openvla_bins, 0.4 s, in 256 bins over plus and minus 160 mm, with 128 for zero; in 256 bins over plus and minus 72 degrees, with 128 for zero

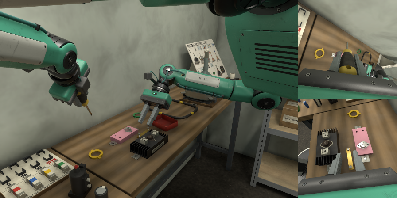R -13 83 801, -42 86 -30, -81 -20 56, 30. L -200 -5 633, -2 43 90, 33 -85 41, 31. Camera 414, 0 -94 -35

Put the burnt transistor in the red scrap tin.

138 130 75 128 128 128 69 128 128 128 128 128 128 0
